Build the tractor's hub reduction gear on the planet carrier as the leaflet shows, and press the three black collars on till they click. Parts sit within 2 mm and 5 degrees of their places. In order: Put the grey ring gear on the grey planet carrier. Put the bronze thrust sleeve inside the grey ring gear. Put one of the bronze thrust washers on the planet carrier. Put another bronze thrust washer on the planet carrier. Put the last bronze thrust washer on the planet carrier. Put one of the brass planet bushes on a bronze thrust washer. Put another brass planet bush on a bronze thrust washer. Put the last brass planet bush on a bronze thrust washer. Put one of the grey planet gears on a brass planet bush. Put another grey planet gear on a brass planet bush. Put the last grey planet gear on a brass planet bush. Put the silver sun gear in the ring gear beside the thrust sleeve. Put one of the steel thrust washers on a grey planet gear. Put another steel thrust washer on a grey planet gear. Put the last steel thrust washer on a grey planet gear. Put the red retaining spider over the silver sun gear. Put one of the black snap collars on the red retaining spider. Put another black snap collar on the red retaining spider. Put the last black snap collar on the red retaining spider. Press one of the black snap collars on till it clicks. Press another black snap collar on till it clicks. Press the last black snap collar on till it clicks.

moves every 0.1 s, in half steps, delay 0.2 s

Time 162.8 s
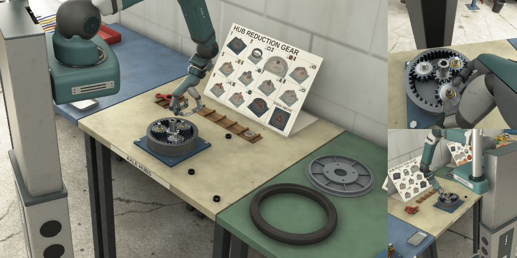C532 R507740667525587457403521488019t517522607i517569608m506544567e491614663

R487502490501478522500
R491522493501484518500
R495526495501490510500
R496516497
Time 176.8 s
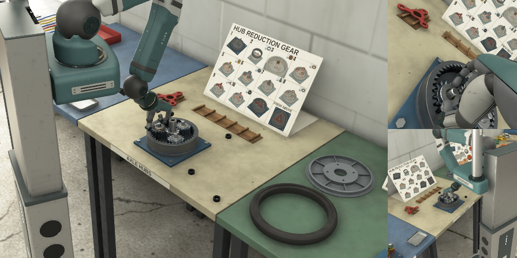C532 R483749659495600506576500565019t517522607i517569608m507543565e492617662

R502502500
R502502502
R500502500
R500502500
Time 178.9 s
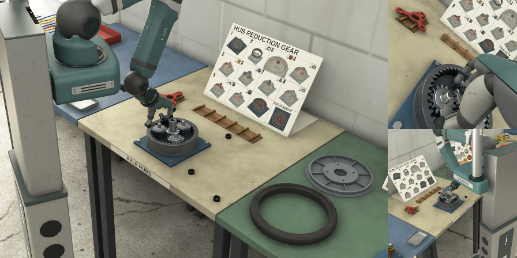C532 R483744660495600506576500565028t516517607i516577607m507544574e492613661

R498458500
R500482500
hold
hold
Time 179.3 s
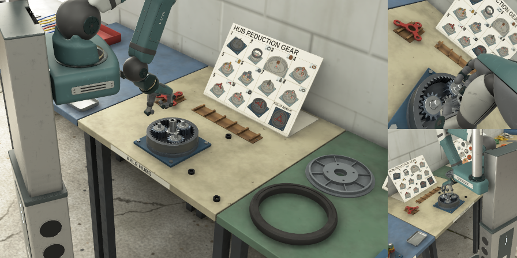C532 R483733659495600506576500565028t516517607i516577607m507544574e489599658

R500500500
Rt500500501i499501503
Rt501496508i498507510
Rt502486515i498518516
Rt500477515i500523513
Rt500477509i501517507
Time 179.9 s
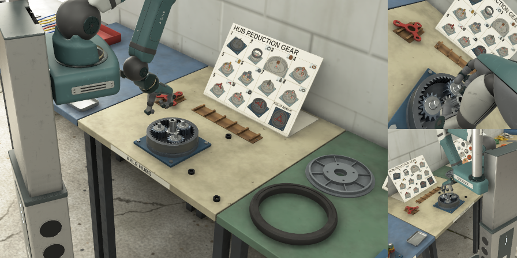C532 R483733659495600506576500565029t516516608i516578609m507544574e489598658

Rt498485502i501511501
Rt498492499
hold
hold
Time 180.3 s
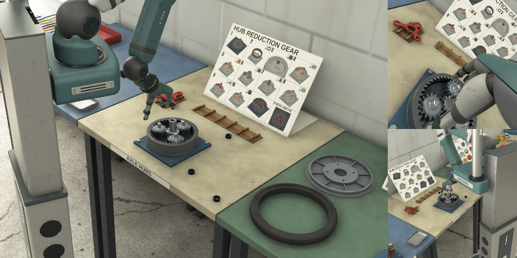C532 R483733659495600506576500565068t517491624i515604624m507544574e489598658

hold
R503498523502498500500t500502501i500497501
R505498549502494502500t500506502i500493502m500500499
R509506578503492505500t500502501i500498501m500500501
R511518592505492505500t500505501i500495501m500500499
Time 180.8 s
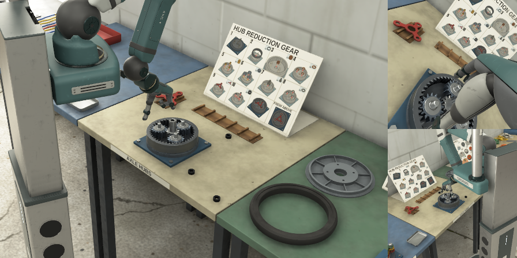C532 R483733661495600506576500566071t515488623i515603625m507544574e488598659

R512524603505494505500t500501500i500503499m500500501
R512526605505494505500t500501500
R512524605505496505500t500499500
R512524605505496505500
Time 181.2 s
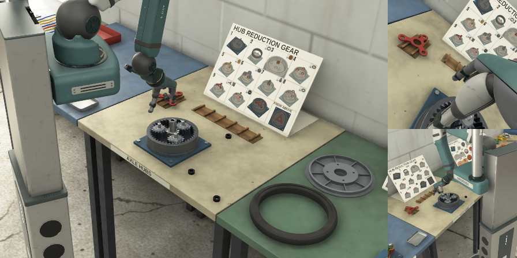C532 R486736679491599509572500569062t515492624i515596627m507544573e481597664

R512524603505498505500
R512526603507498505500
R512524603507500505500
R512524603505500505500
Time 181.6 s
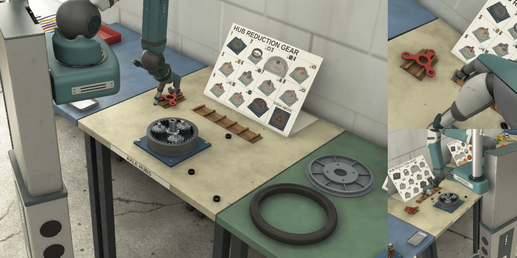C532 R488741700487599512570501571065t515492624i515600626m507544574e476601669

R512524603505500505500
R512526601505502505500
R510528584505502505500
R508528562
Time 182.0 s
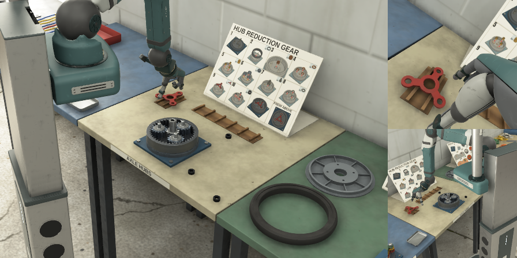C532 R491746722484598515570500572065t515491624i515600626m507544574e473609674

R505518533
R503508510502500500500
R500500500
hold
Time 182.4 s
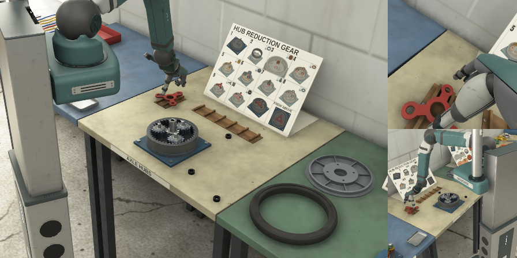C532 R492751735482597517570501571065t515491624i515600626m507544574e471618677

R500502500
R502518498
R503534496502502500500
R503534496
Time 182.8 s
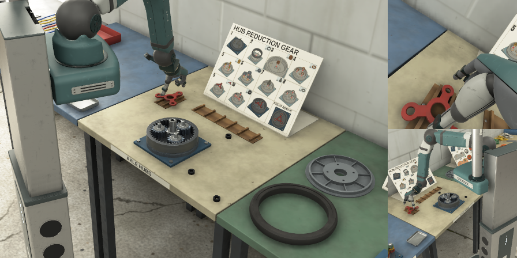C532 R492752735482597518570500571065t515491624i515600626m507544574e471619677

R502524500
R500512500
hold
hold
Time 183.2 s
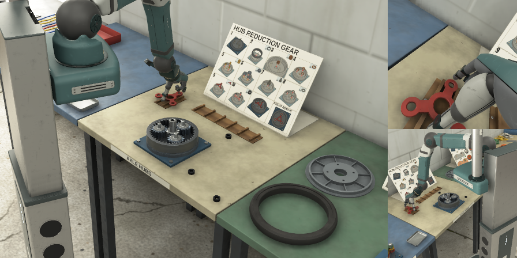C532 R493758735482597519571500570065t515491624i515600626m507544574e472624677

Rt500505500i500497500
Ri500497500
Rt500505500
Rt500505500i500506498
Rt500504501i500504499
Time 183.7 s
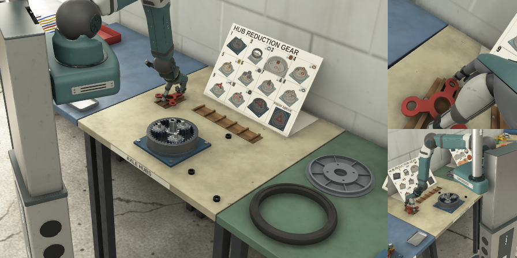C532 R493758735482597519571500570061t515494625i515597626m507544574e472625677

Rt500507501i500499500m500500498
Rt500509502i500493502m500500497
hold
Rt500509501i500494501m500500497
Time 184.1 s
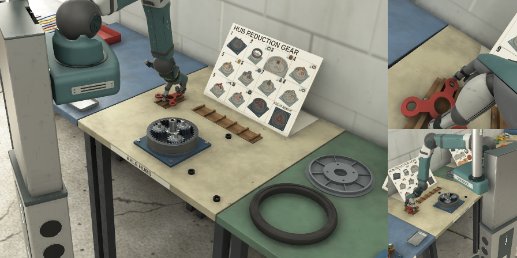C532 R493758735482597519571500570057t515498625i515596627m507544574e472625677

R500492500m500500497
R500484498i500493501m500500497
R502476484498498498500m500500497
R503472464497498495500i500492501m500500497
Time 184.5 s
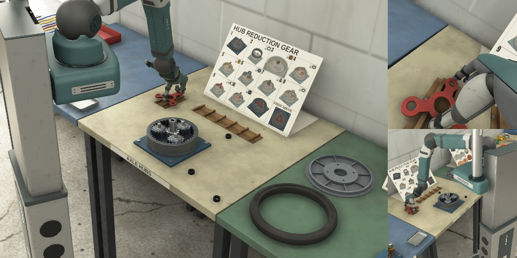C532 R493758735482597519571500570055t515499625i515596627m507544570e472625677

R505468436495496493500
R506466412493496491500t501508500m500500497
R506466398491496491500
R505466394491496491500
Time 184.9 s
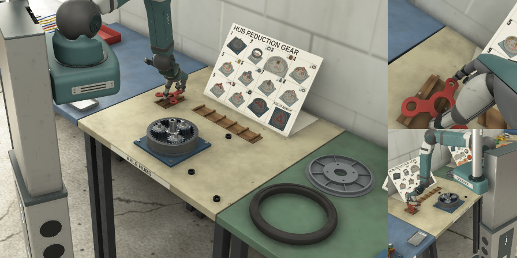C532 R493753728484597517570499571055t515499625i515595627m507544567e473617675

R507464396491498491500t501510501i501491501m500501498
R507464396491498491500
R507466394491498491500
R507466392491500491500
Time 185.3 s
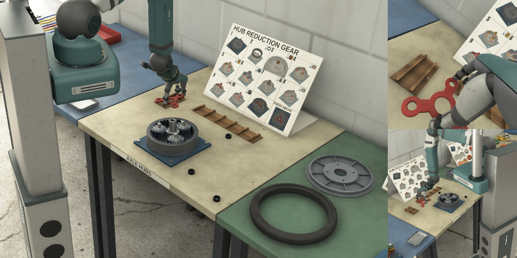C532 R495746707491599511568498573055t515499624i515595626m507544564e478607670

R509466392489502492500
R509466394489502492500
R509468394489504492500
R508470396489504492500
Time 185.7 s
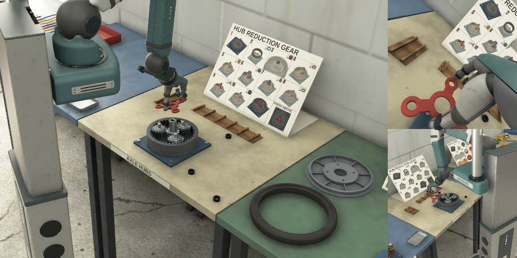C532 R496739685497600505568498573055t515500625i516595626m507545563e484599663

R508480412491506495500
R505492434493506495500
R505500462
hold
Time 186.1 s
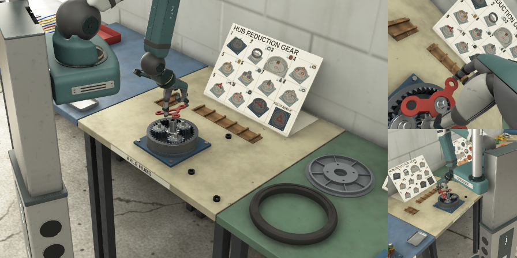C532 R497733666502600499570500572055t515500625i516595626m507545563e490593653

hold
hold
hold
hold
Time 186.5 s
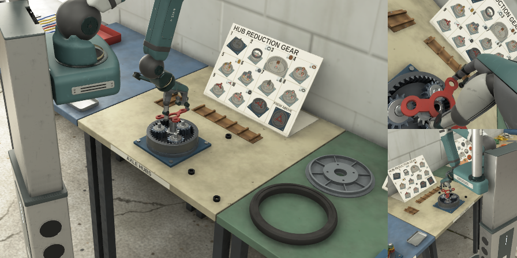C532 R498733660503600496571500570055t516500625i516595626m507545563e493594651

hold
R502500500
hold
hold
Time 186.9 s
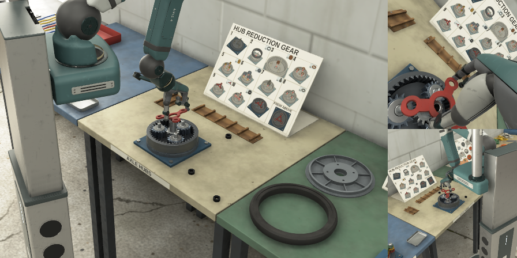C532 R498733660503600496571500570055t516500625i516595626m507545563e493594651

hold
R496506497500502500500
R494512497502502502500i500490501
R496514497
R500514500
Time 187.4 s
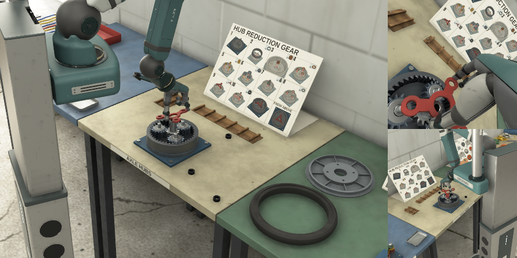C532 R498733660503600496571500570055t516500625i516595626m507545563e493595651

R500514498
R500514498
R500512500
R500514500
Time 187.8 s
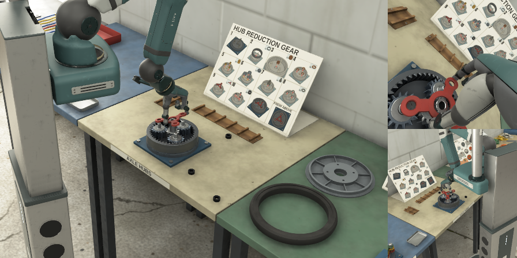C532 R497737659503600497572500570055t516500625i516595626m507545563e494598652

R500514500
R500514498
R500512498
R500512498500502500500
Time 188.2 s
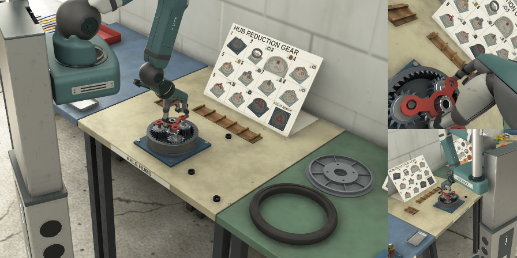C532 R497740659503600497572500570055t516500625i515595626m507545563e495602653

R500514500
R500514498
R500514498
R500514500
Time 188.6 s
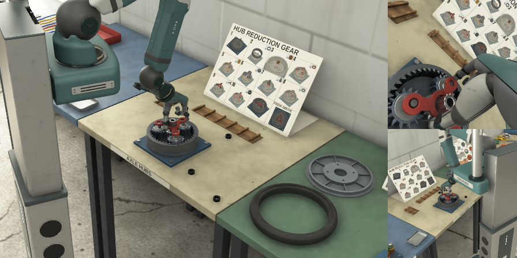C532 R498742659503600497572500569055t515500625i515595626m507545563e496605654

R498510500
hold
hold
hold
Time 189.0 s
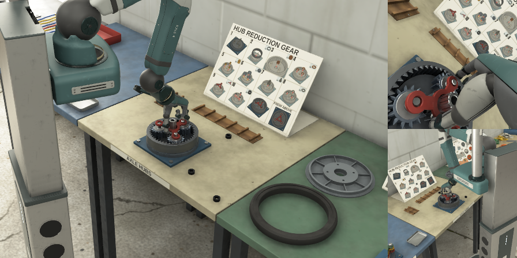C532 R498745659503600497572500569055t515500625i515595626m507545563e497607654

Rt501504501i500495501
Rt501500500i500499500
Rt500498500i500502500
Rt500497500i500503500
R500500500t500497500
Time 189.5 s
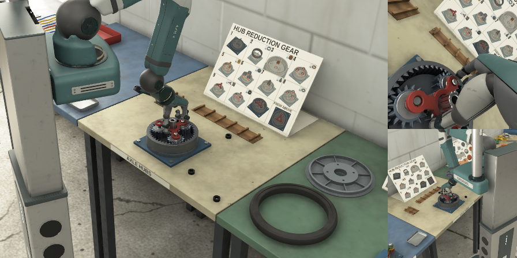C532 R498745659502600497572500569056t515499625i515596626m507545563e497607654

hold
R502488500
R500468500
R500448500t500498500m500499504
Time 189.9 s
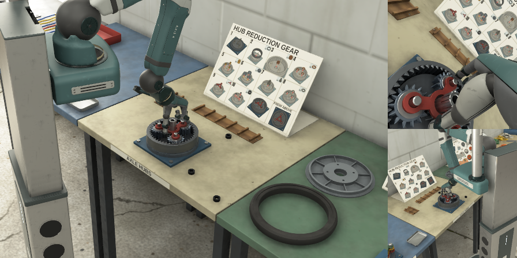C532 R497745659503600497572500569061t515496625i515599626m507545563e497608654

R500438500500500500500m500500506
R500448500t500498500i500501500m500500506
R500472500m500500506
Rm500499505
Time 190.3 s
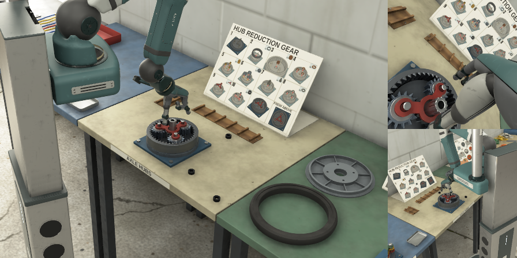C532 R498735659503600497572500569062t514494625i515599626m507544567e494598652

Rm500499504
hold
Ri501502500m500500502
Rt501498499i503503499m499501512
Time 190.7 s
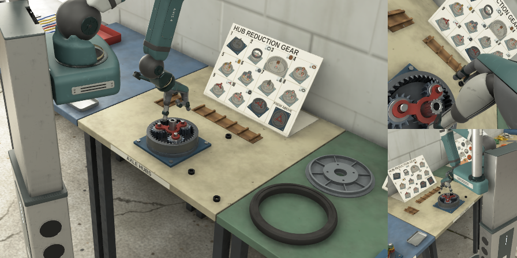C532 R498733659503600497572500569062t514494625i515599626m507543573e493594651

Rt501496499i506505499m498514534
Rt501495499i507506499m499544548
Rt500495499i506504499m501558538
Rm502549518
Rm502527503
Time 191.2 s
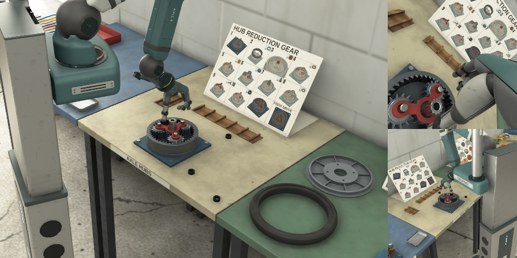C532 R498733659503600497572500569075t515490624i520604625m505555608e493594651

Rm500510499
hold
hold
R507504477500508500500t500516501i500490500m500489500
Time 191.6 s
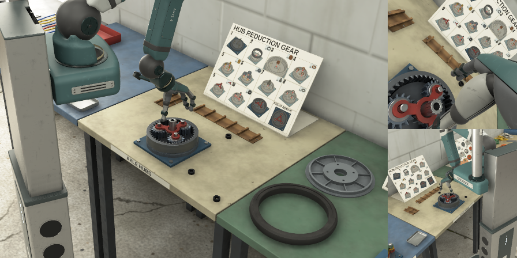C532 R498733659503600497572500569096t515488623i523602625m507605626e493594651

R517510454502518500500m500487500
R521520434502524502500t500515501i500490500m500487501
R524530429502528502500t500512500i501491499m500488500
R525536425502530500500t500514500i501489500m500488500
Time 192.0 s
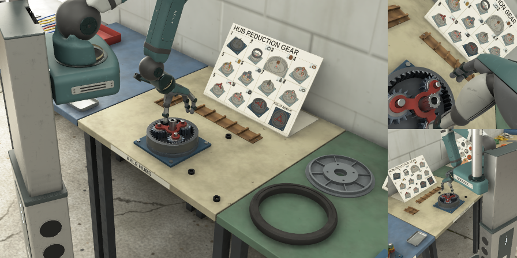C532 R499734655502600497576500565081t515499624i523594626m506597625e496595648

R527538423502530500500t500513500i500489500m500488500
R527538423500530500500t500511500i500488500m500488500
R527538423500530500500t500509500i500488500m500488500
R525536423500530500500t500505500i500492500
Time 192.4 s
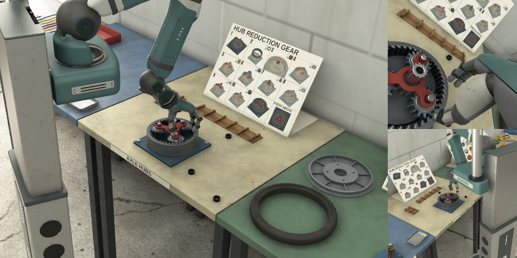C532 R503740640501600498588500548053t515514624i524583626m506583625e507605638

R525536425502532500500t500502499i500498499m500498499
R522540430502528500500t500502500i500496500m500496500
R520542442500524500500t500503500
R513528463500514500500
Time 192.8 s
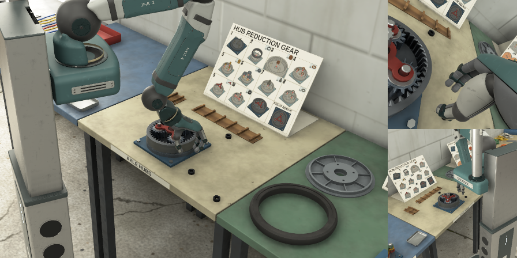C532 R508748625500600499596500528035t515522624i524572625m506572625e515614623

Rt500503500
Rt500507499i499496499m500497499
Rt500501500i500500499m501500500
Rt500499500i500501500
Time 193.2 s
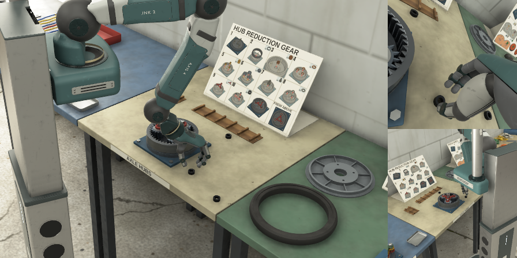C532 R511754618500600500599500517029t515525624i524568626m506569625e518620615

Rm500501500
R498508498
R499526496
R499534496500502500500
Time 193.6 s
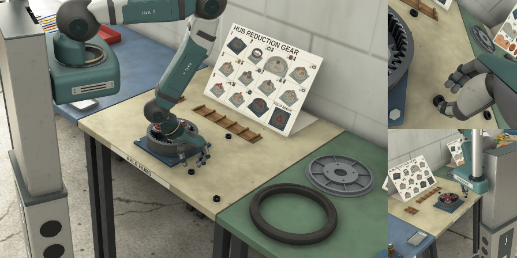C532 R511754617500600500599500517027t515526624i524569625m507568625e518620615

R500528498
R500516500
hold
R500502500
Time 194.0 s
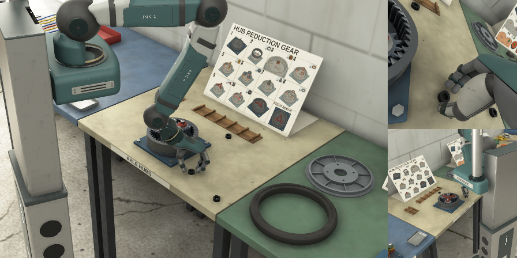C532 R511759617500600500599500516028t515525624i524569625m506568625e518626614

hold
hold
Rt500505500i500495500m500496500
hold
Ri500495500m500496500
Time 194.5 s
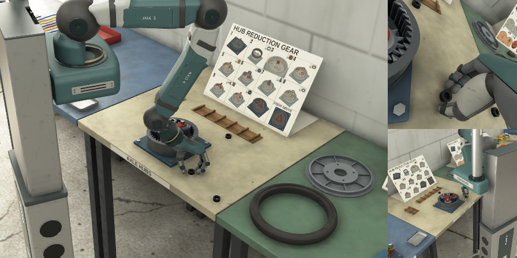C532 R511760617500600500599500516028t515525624i524569625m506568625e518627614

Rt500504500i500494500m500496500
Ri500495500m500496500
Rt500499500i500499500m500496500
Rm500496500
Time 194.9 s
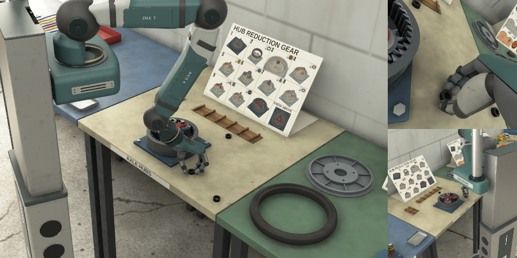C532 R511760617500600500599500516017t515530624i524563626m506563625e518627614

Rt500501500i500498499m500501500
Rt500506499i499495499m500500499
Rt501510498i499494499m500499499
R500490500t501507498i499496499
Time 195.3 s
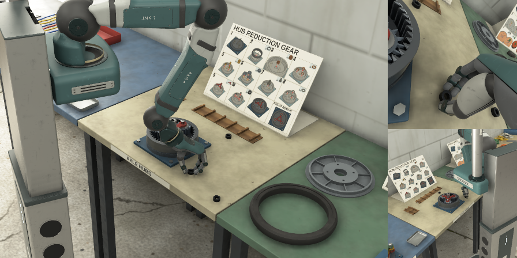C532 R511760617500600500599500516017t515529625i524562625m506561625e518627614

R500474502
R497454508500496500500m500497499
R489434519500492500500t501507498i499495498
R483426534500486500500
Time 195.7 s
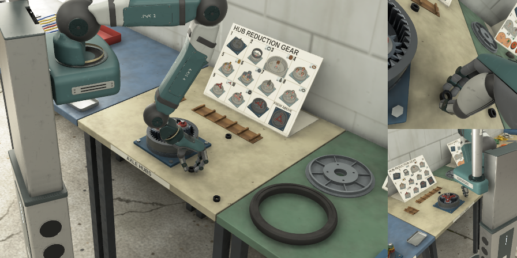C532 R511757617500600500599500516015t515531624i524561626m506561625e518624614

R475430551500480500500t501508498
R469442564500474500500t502509498i499495499m500497499
R461452573500470500500t502510498i499494499m500496499
R455460576500468500500
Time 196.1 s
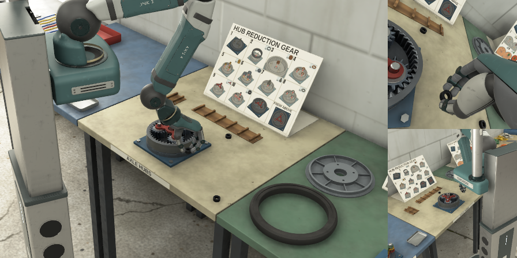C532 R507743625500600500596500527015t515531624i524561625m506561625e515610621

R450468580500466500500i499493498m500496498
R446474579500464500500
R443480577500464502500
R441486575500466500500
